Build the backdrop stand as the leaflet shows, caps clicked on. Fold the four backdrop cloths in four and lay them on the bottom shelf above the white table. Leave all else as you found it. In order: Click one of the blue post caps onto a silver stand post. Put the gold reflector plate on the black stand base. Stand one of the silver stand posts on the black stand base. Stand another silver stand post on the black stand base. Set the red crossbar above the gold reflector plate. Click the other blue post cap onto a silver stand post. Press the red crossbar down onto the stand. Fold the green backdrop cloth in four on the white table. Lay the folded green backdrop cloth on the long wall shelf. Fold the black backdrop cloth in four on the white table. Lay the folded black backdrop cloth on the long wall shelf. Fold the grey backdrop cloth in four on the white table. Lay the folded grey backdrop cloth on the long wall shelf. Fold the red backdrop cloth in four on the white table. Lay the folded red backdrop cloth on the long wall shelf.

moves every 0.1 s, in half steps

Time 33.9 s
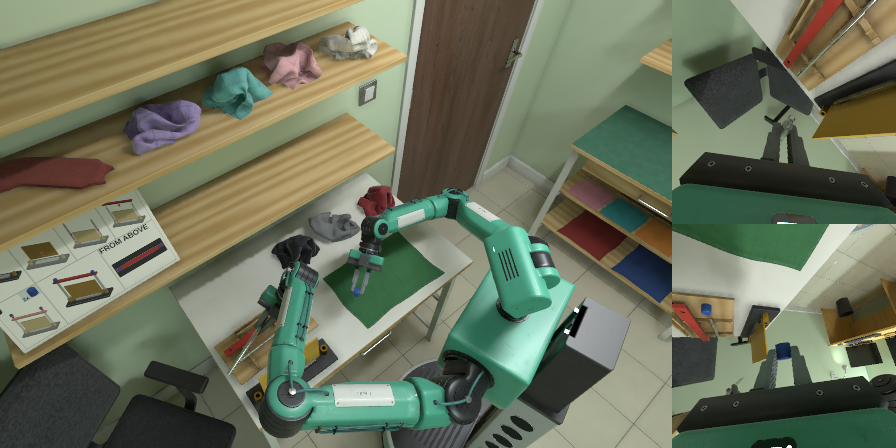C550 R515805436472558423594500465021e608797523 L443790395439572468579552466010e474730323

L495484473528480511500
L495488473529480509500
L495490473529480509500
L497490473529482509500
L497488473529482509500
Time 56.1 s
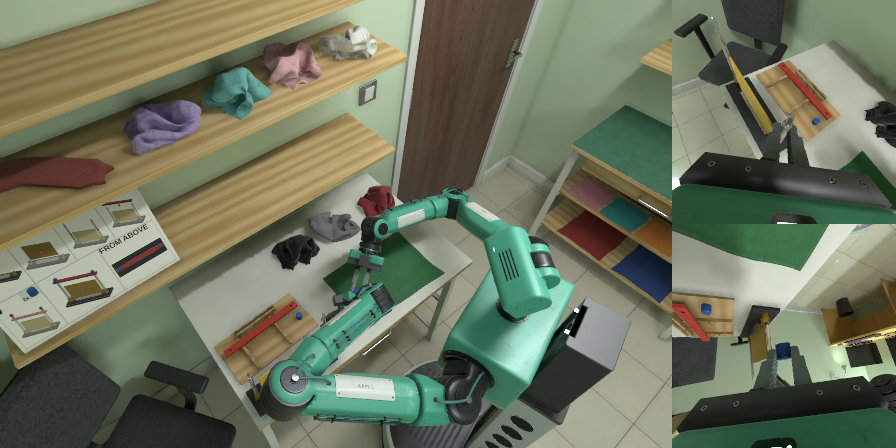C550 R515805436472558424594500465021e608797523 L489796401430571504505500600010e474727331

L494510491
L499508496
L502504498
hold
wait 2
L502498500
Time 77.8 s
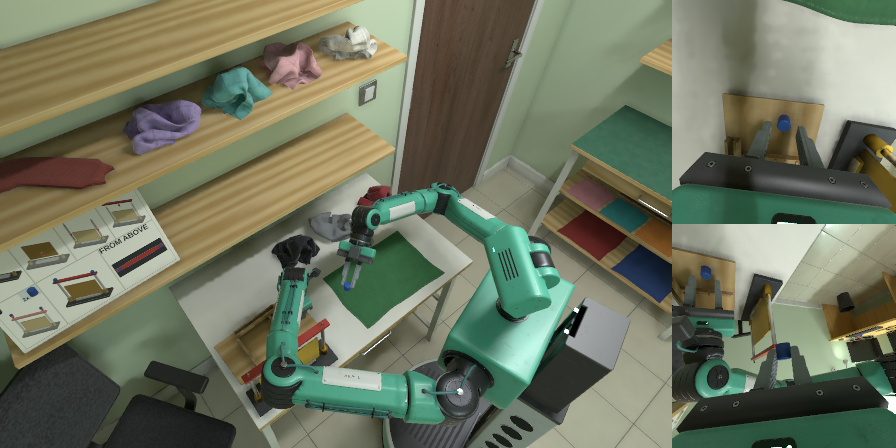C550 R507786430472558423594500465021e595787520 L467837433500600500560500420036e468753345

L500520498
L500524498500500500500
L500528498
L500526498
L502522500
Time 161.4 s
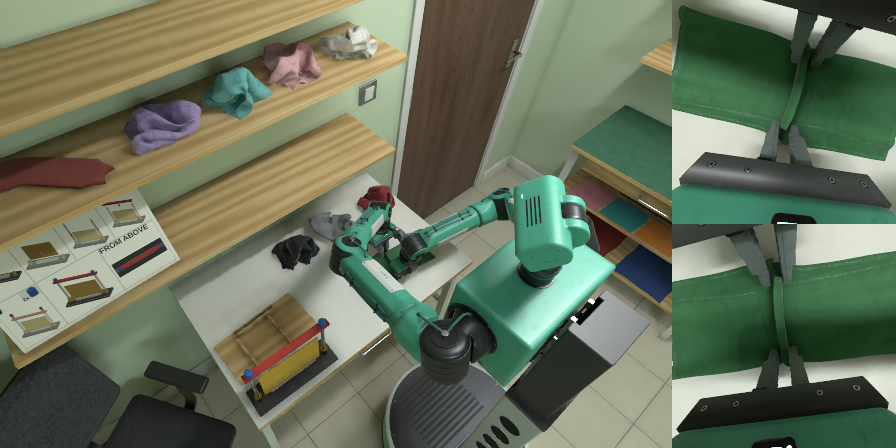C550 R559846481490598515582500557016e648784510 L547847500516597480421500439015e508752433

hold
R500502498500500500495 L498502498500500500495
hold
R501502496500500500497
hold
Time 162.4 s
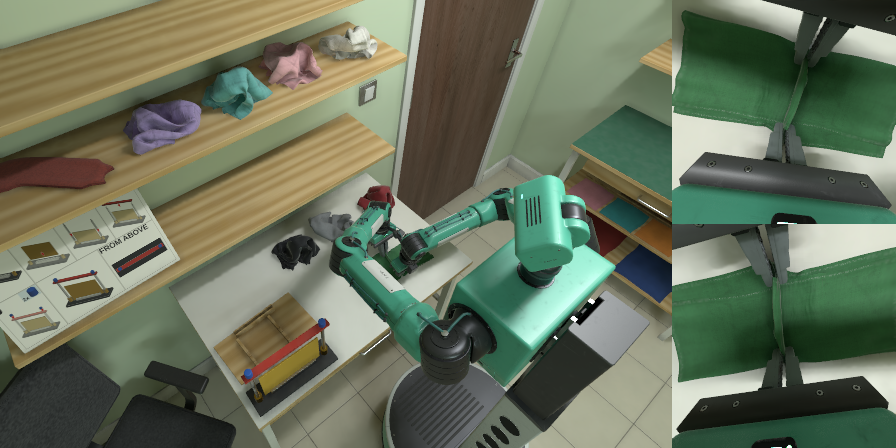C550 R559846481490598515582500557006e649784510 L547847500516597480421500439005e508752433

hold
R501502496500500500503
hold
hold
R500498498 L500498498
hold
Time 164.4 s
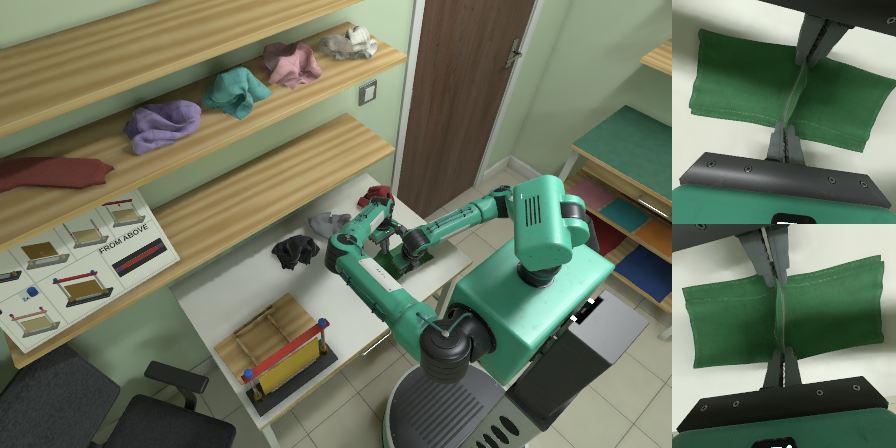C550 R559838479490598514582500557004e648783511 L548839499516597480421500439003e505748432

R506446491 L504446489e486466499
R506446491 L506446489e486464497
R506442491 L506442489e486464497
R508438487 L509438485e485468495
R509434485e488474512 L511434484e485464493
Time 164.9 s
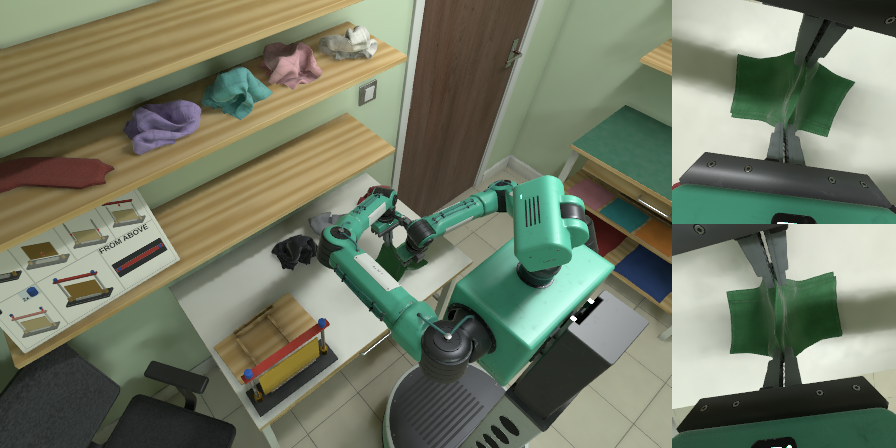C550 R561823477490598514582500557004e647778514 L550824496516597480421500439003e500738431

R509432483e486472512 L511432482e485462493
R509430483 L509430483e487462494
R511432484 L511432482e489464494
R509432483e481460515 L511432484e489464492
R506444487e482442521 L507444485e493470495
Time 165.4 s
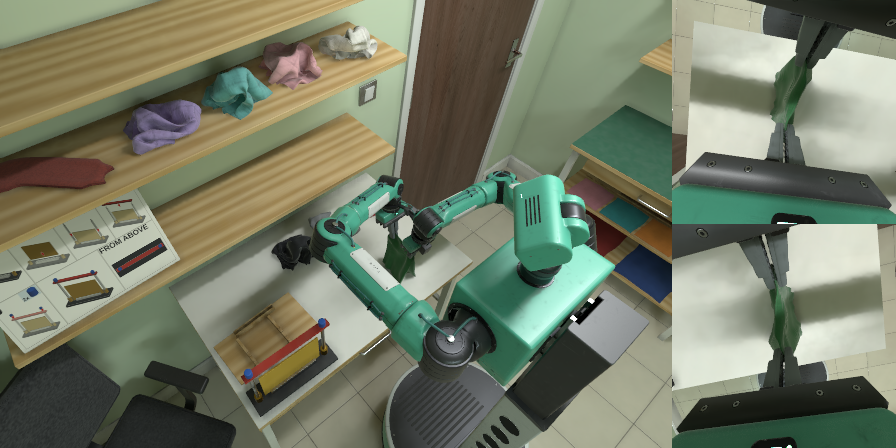C550 R564806473489598514582500557004e644771518 L552807492516597480421500439003e496727428

R506462489e486446522 L506462487498498500500e496482497
R505478495e494464513 L503478492
hold
R500498498 L500498498
hold
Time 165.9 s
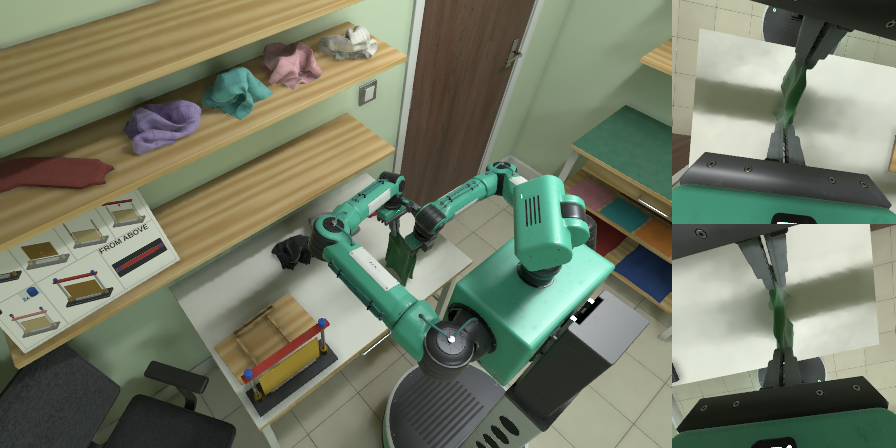C550 R564802473490598514582500557004e642763521 L553803491516597479421500438003e495724428

L500498498
hold
hold
R499500496
hold
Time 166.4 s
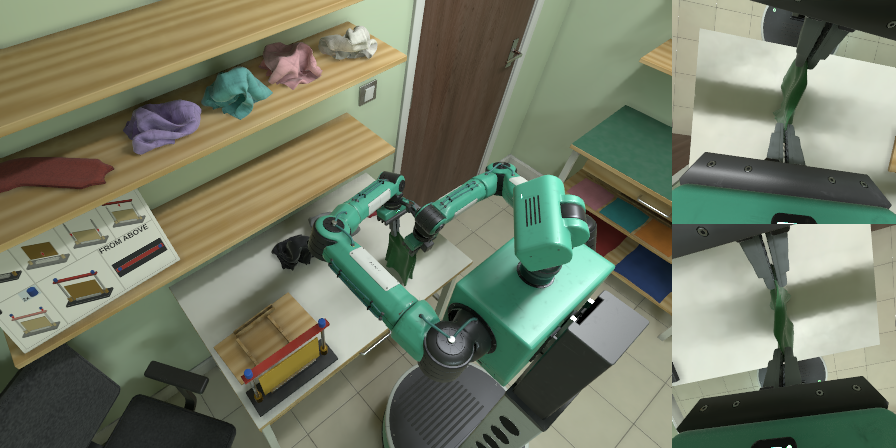C550 R564802472490598514582500557004e642763521 L553803491516597480421500438003e495724428

hold
hold
hold
hold
hold
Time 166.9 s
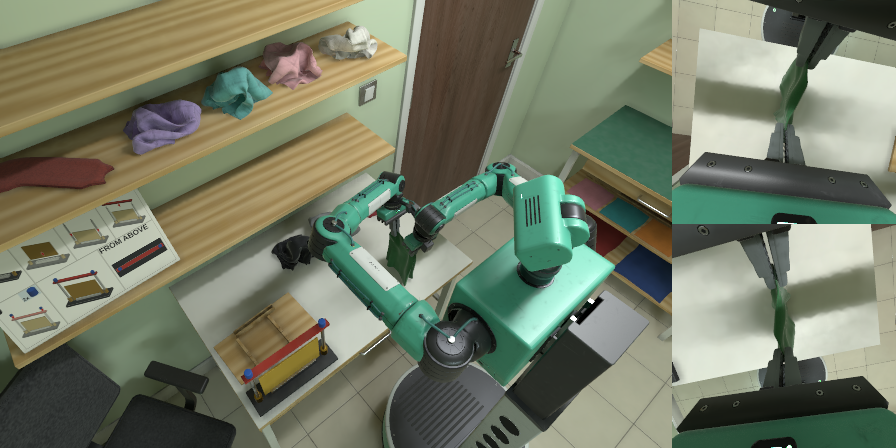C550 R564802472490598514582500557004e641763520 L553803491516597480421500438003e495724428

hold
hold
hold
hold
hold
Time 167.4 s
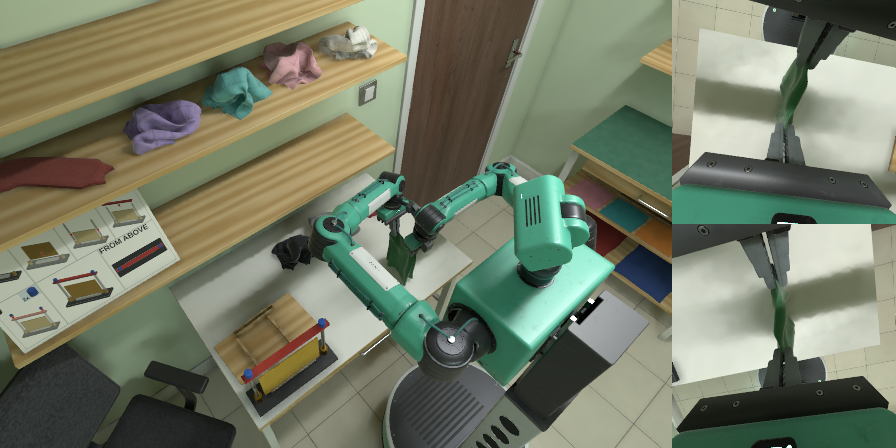C550 R564802472490598514582500557004e641763520 L553803491516597480421500438003e495724428

hold
hold
hold
hold
hold
hold
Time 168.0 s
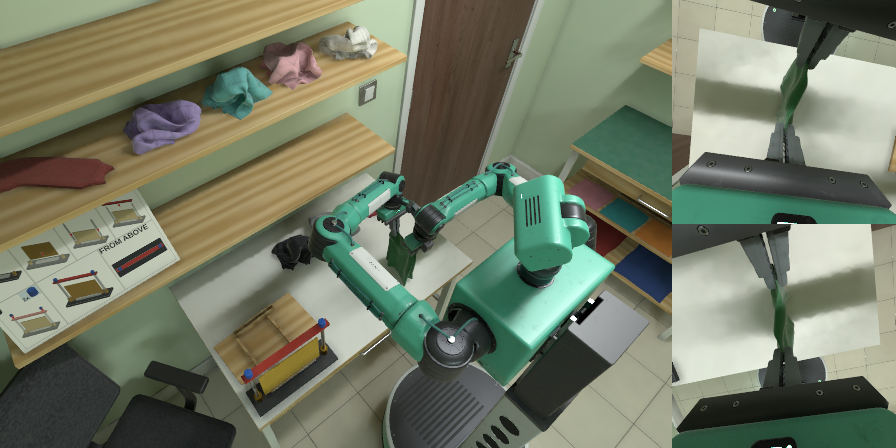C550 R564802472490598514582500557004e641763520 L553803491516597480421500438003e495724428

hold
hold
hold
hold
hold
hold
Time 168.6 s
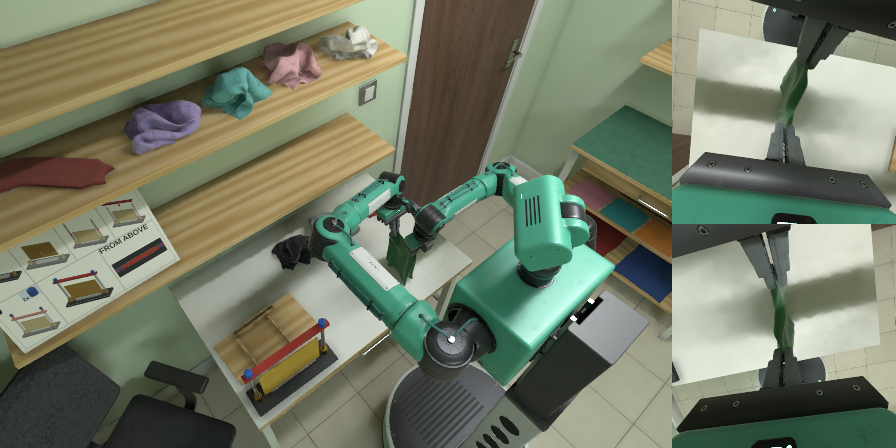C550 R564802472490598514582500557004e641763520 L553803491516597480421500438003e495724428

R502488500502494498500 L499488496502494498500
R503476505505484497500 L497476495505486497500
R504462511507476497500e501452516 L493462493505476495500
R506454513507470495500e502430523 L494454491507470495500
R505448515507466495500e505434519 L491450492507466495500
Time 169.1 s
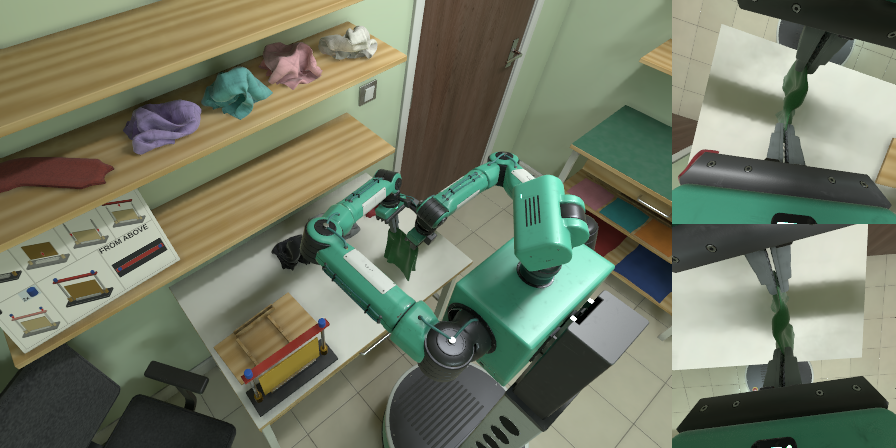C550 R565795475489598517572496569004e641754523 L551796491521597486432504427003e491721423

R505448515507466495500e506448513 L491450492507466493500
R507450516507466495500 L491448492507466493500
R507450516507466493500 L491448492507466495500
R505448515509466496500 L491448492507466495500e475472467
R505448515509466496500 L491450492507466493500e478466465
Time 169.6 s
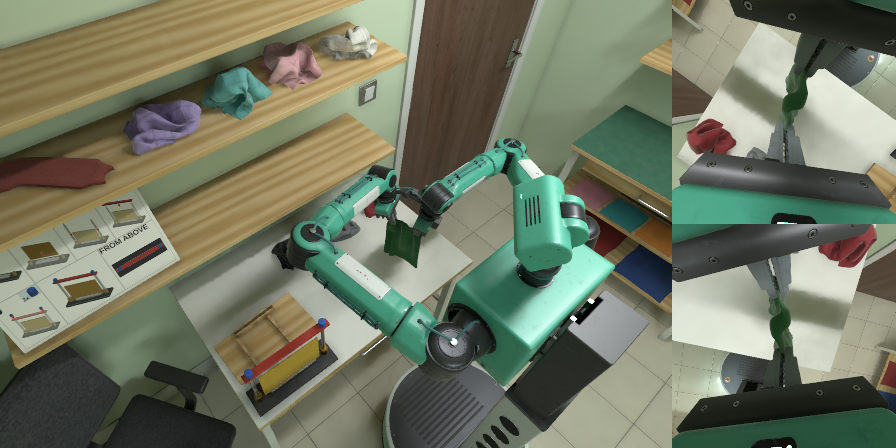C550 R567781480488597520545487589004e643742526 L549782489528596501460513409003e483713414

R505450515507466495500 L491448492507466493500e478472465
R505450517507466495500e515448507 L491448492507466495500e480474466
R505448519507466495500e519434506 L491450494507466495500e483472469
R505450519509466496500e519440506 L492448497509466496500
R502450521513468498500 L494450499513468498500
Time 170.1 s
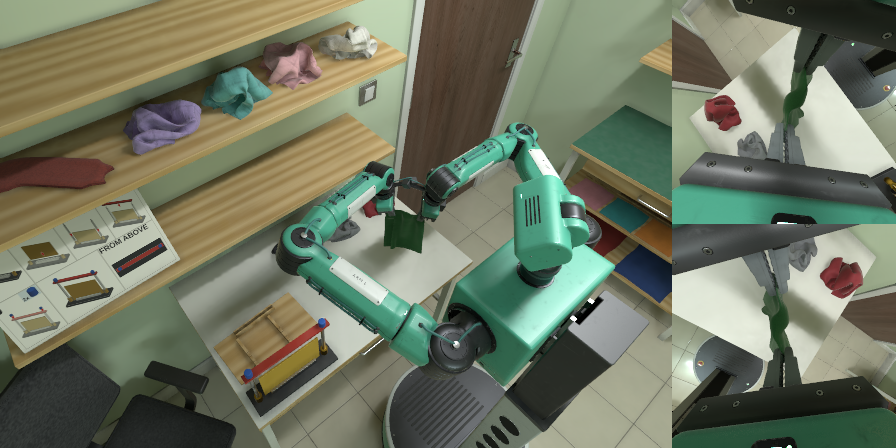C550 R568768485486596523515480597004e648728528 L546769488529594517490521403003e478704405

R500450524516470501500 L495450503516470501500
R497450530520470504500 L497450506518470501500
R494452531520470504500 L501450508520470504500
R494452533519472506500 L501450508521472506500
R494450533521472506500 L500450510521472506500e511454486
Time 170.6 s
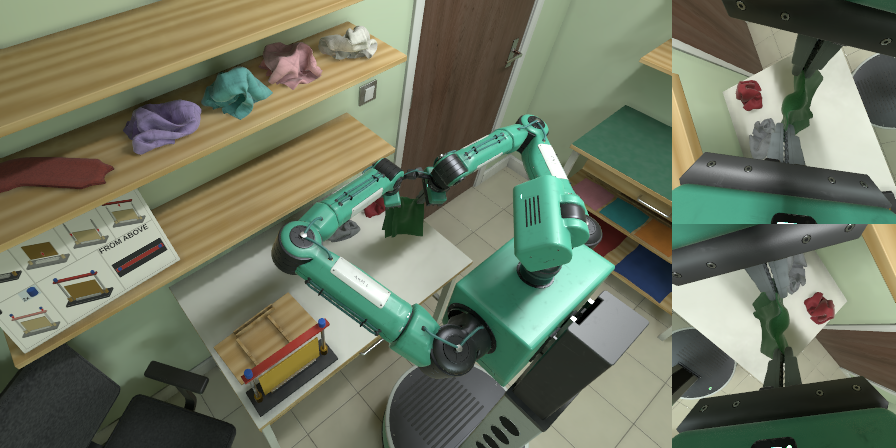C550 R566756493475591533491464593004e653721528 L546756491519590539514537408003e478694398

R494450533521472506500 L500450510522472504500e515452486
R494450531521470506500 L500450510521472506500
R494450531521470506500 L499450508519472506500
R492450531521472506500 L499450508519470506500
R492450531519472506500 L499450508522470504500
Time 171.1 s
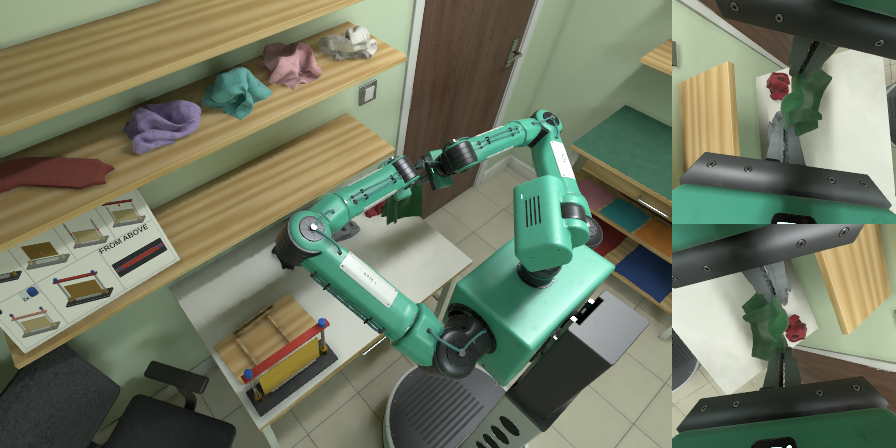C550 R565743502461582541470447579004e662716528 L545744494502582558535554423003e483681395

R493450529519472506500 L499450508521472506500
R493448529521472506500 L499448506521472506500e526460501
R493450529521472506500e531504497 L499448506521472506500e530460501
R490448531521472506500 L495448507522472504500e530466505
R488448532521472506500 L490446512521472506500e529470507
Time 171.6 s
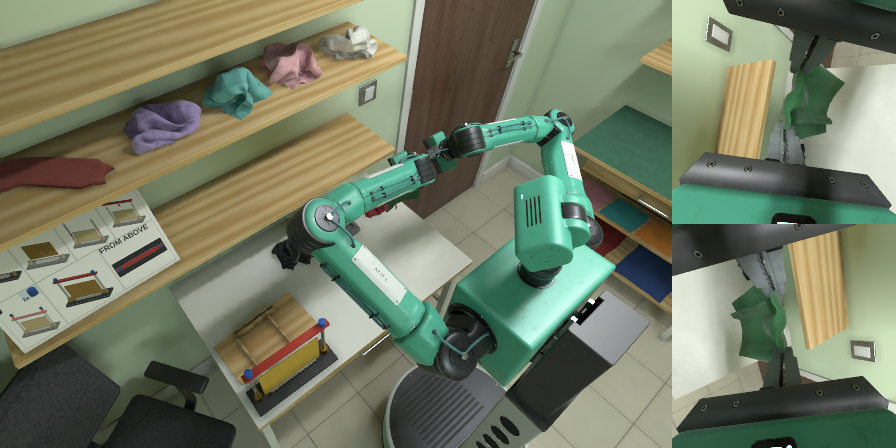C550 R562730511447572543455432558004e670715527 L544730497482569570549568445003e490671395

R479442537525482511500 L482440523523482510500e524474504
R472438542525492517500 L476436532525492517500
R464432542527498521500 L467430539529498521500
R461428546529500521500 L462428542529500521500
R459428545531500522500 L461428546529500521500
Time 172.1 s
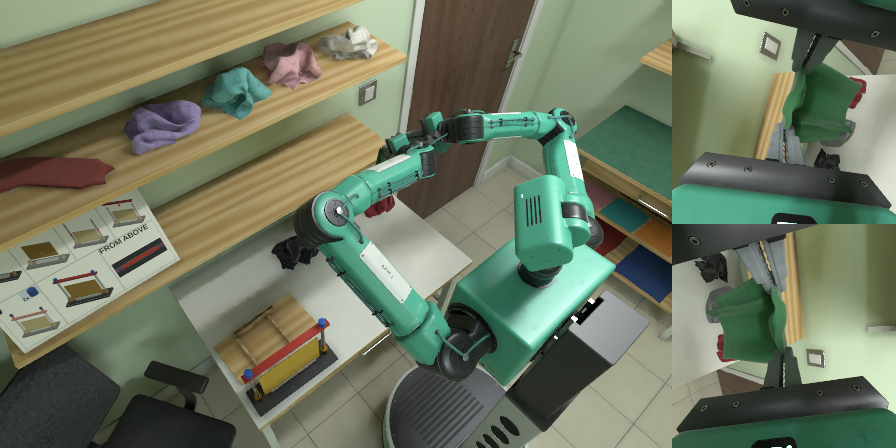C550 R554713523434552555464415538004e672714526 L537714507468548582540585466003e494666395

R462430544529500521500 L462430544529500521500e508494501
R469442535523500518500 L471442535523500518500
R479456525518500513500 L480454523518500513500
R490476510511500508500 L490474510511500508500
hold
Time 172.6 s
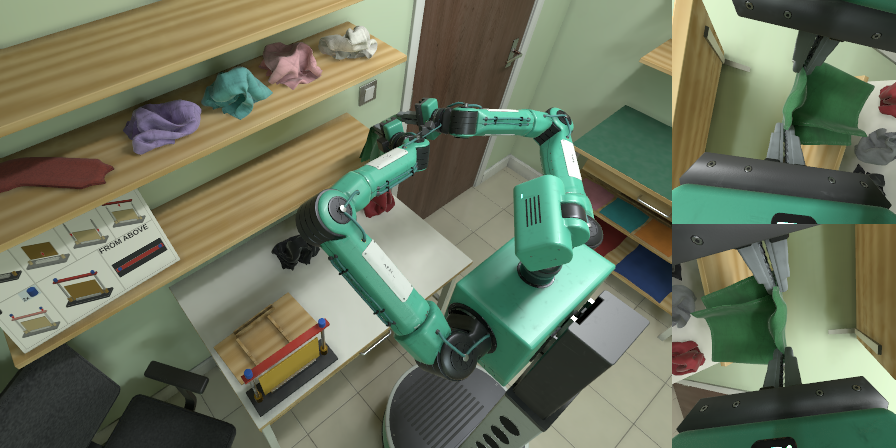C550 R548702531429535561475406524004e669714527 L531703514463530588529594480003e495665395

R499496496
hold
hold
R501498496 L499498496
L497498495
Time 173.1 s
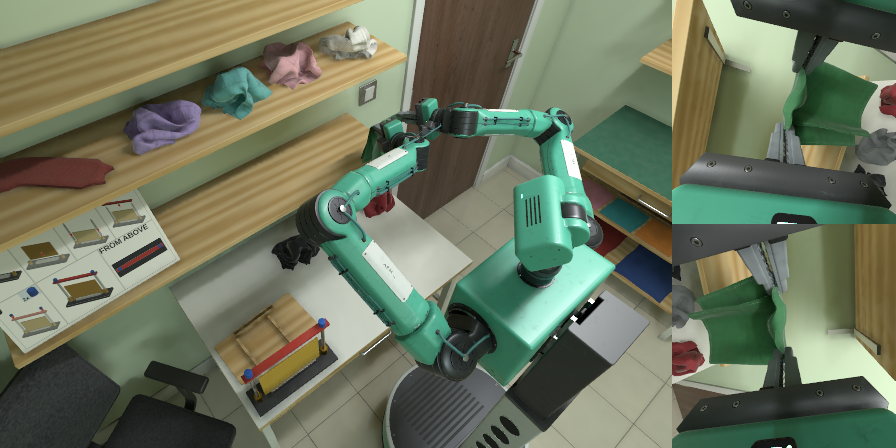C550 R548702530429535561475406524004e669714527 L531703514463530588529594480003e495665395

hold
hold
hold
hold
hold
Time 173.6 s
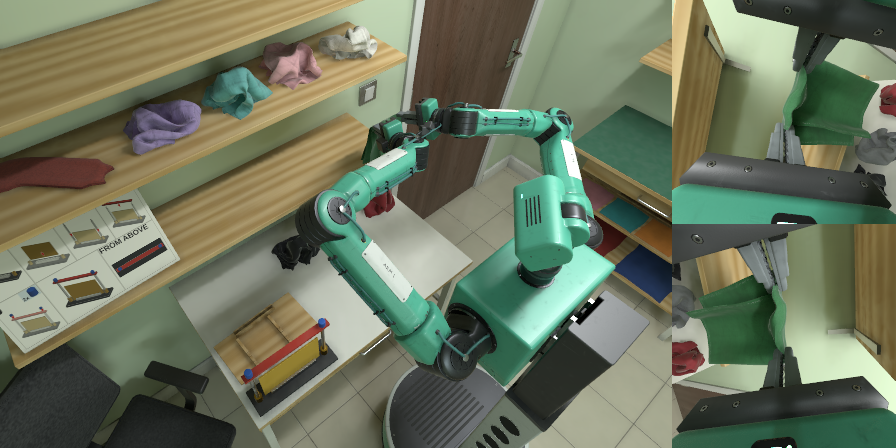C550 R548702530429535561475406524004e669714527 L530703514463530588529594480003e495665395

hold
hold
hold
hold
hold
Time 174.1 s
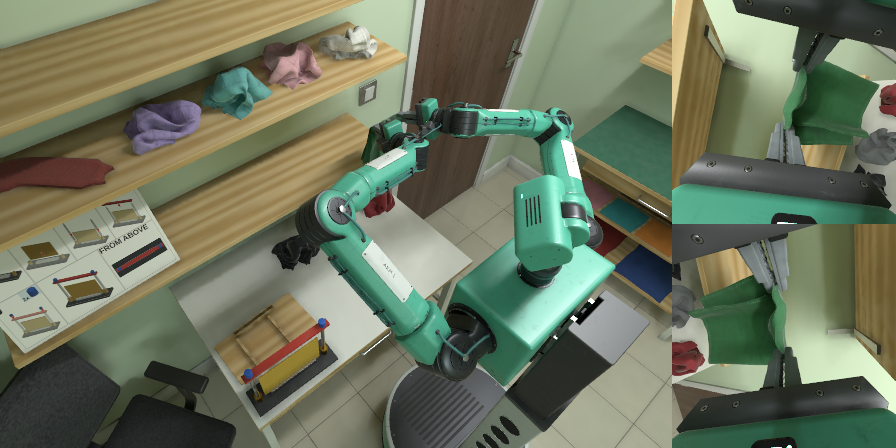C550 R548702530429535561475406524004e669714527 L530703514463530588529594480003e495665395

hold
hold
hold
hold
R488498508502500502500 L488498508502500502500
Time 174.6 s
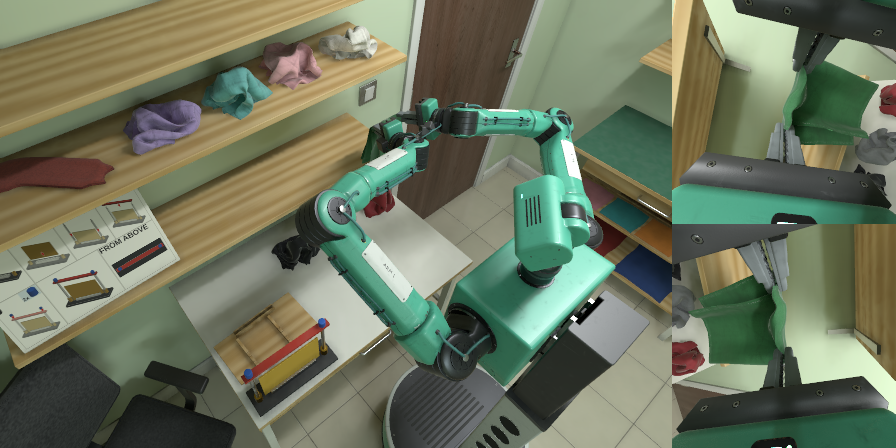C550 R548702531429534561475406524004e669714527 L530703514463530588529594480003e495665395

R475498524504500503500 L476498522504500503500
R460502541507500505500 L460500541507500505500
R450502554509500506500 L450500554509500506500e494526523
R447502559509500508500e469512504 L445498559509502506500e495528526
R447498559509500508500 L447496557509502508500e495530528
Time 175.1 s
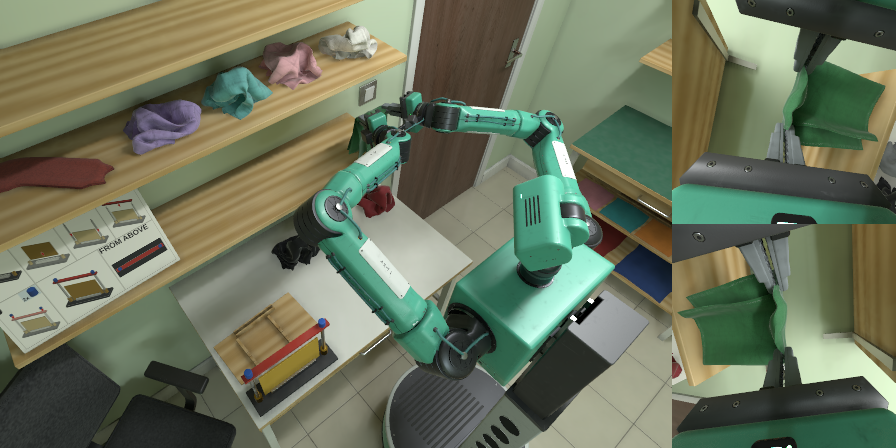C550 R537703544428528563480404519004e663716528 L518703528462524589525596485003e494670399

R449496556509498506500 L452496554509500508500e496532532
R452498554507498505500 L453498555507500505500e500532533
R456498553 L454498553e503528531
R456500551 L456498551e506526532
R458498549 L458496549502500500500e508526532
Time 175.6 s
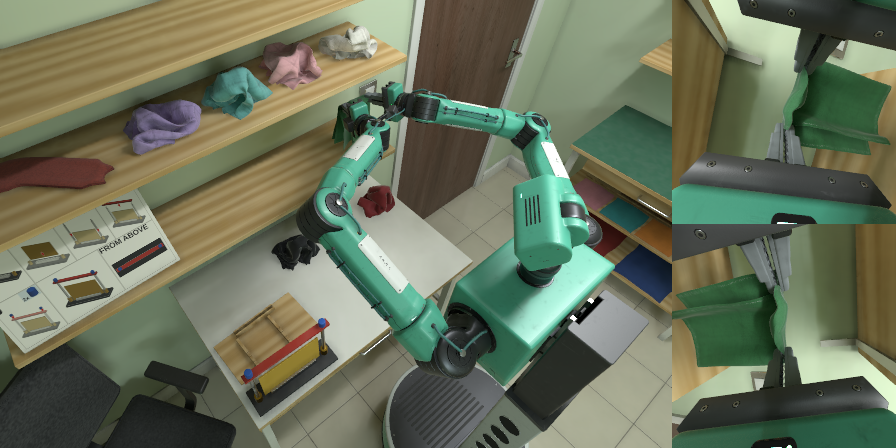C550 R524703559426523563482403515004e654718528 L506704543462520590522597488003e494676407

R459500547 L461498548e512526535
R458500549 L459496547
R458500549 L461498548
R458500549 L458496549
R458500549 L460496550502500500500
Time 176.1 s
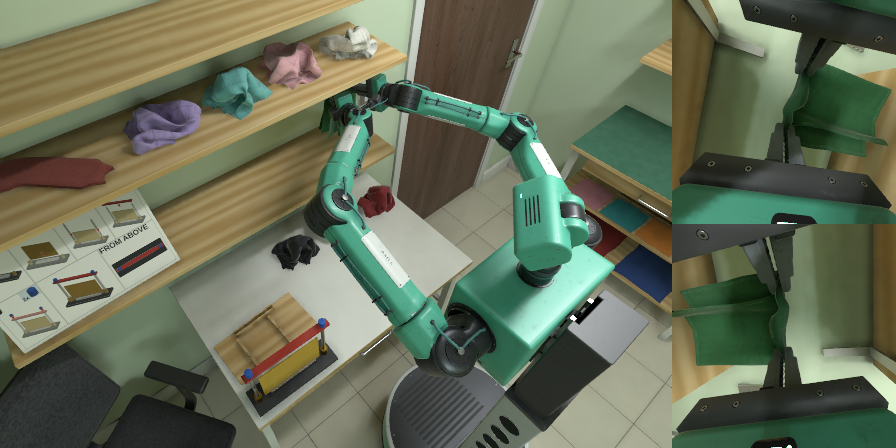C550 R513704573426523563482403515004e643718527 L495704557461520590522597488003e497683415

R460500550 L461494548e529530544
R461500548 L461498546e533530545
R466502541 L468500541
R474508530500502500500 L474506530
R487518514498502498500 L488516512498500500500
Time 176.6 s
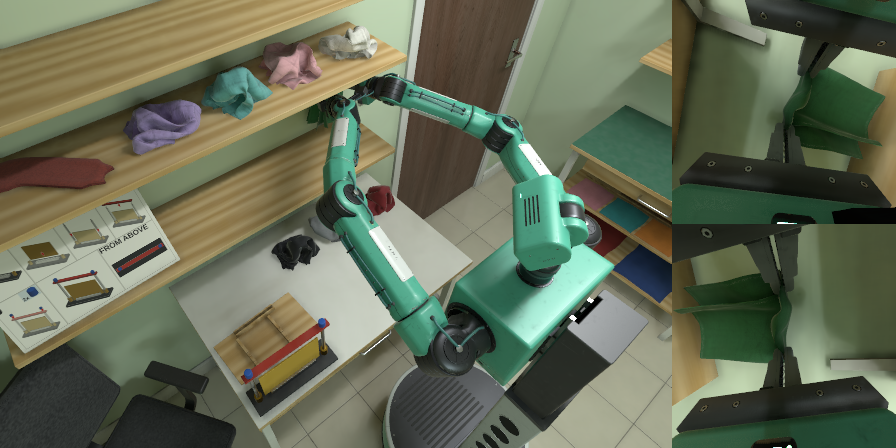C550 R504706585427524564482403516004e631717524 L486706568461520590522597488003e504689424

R498524498496500497500 L499522496496500497500
R511522482495500495500 L509524481495500495500
R519518473493500495500 L517520473495500495500
R522514467493500495500 L522516467493500495500
R523514465493500495500 L523516465493500495500e490488486
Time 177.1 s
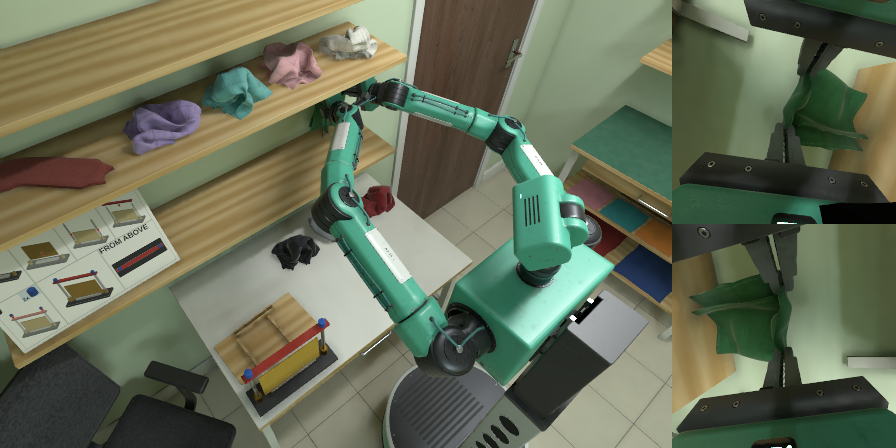C550 R508712580428531562478405521004e634719525 L490712564462526589526595483003e501689422

R525516466493500495500 L521520465493500495500e490488486
R524518468493500493500 L522522467493500495500
R522522467493500493500e518500503 L522526467491500492500
R522526469493500495500e518500503 L520526469491500492500
R517522475493500495500e512504502 L517524475493500495500
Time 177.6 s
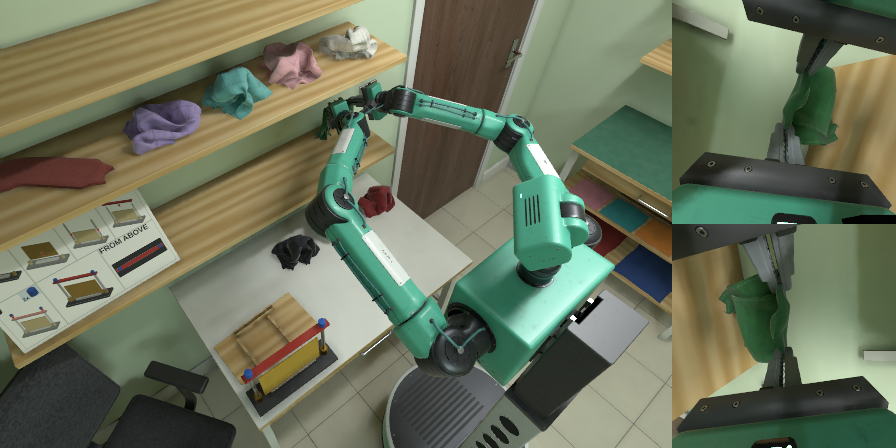C550 R514718572430538560473408527004e641719527 L496718556464535587532592476003e498685418

R513516482495500495500 L512516480494500497500
R506506487 L506508489
hold
L501498496
hold
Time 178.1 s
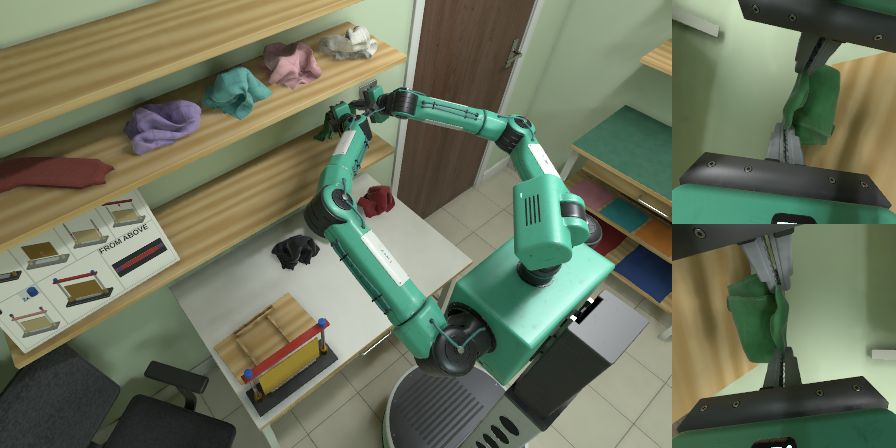C550 R515719571431541559471409529004e643720527 L497720555465537586532591474003e497685417

R501498496
hold
hold
L503498496
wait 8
R498492500 L498492502502500500500
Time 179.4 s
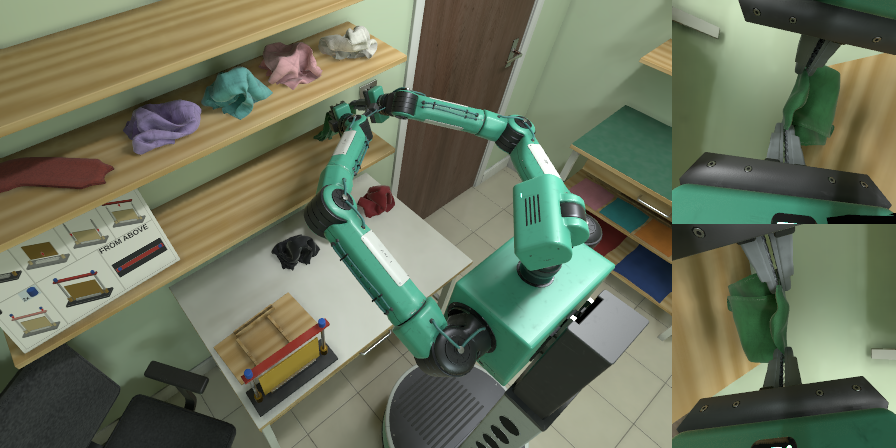C550 R515720571431541559471409529004e643720527 L497720555465537586532591475003e497685417

R493486505504498503500 L493484505504500501500
R488478510506498503500 L490478510506500503500
R485474516505500505500 L487474514505500505500
R487472516505502505500 L487472516505500505500
R493476515507500505500 L492476513506500503500
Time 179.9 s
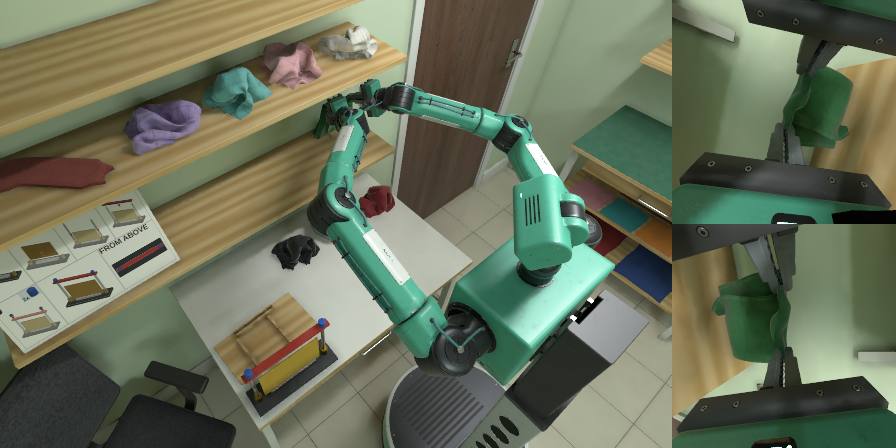C550 R512714575429536561474407525004e640719526 L494715559464532587530593478003e499685419

R507484507504500503500 L507486507
R520492504500500500500 L520494502
R529496499498500498500 L529498499498500500500
R531500499498500498500 L531500497498500498500
R525500496498500498500 L525502496498500498500e518498513
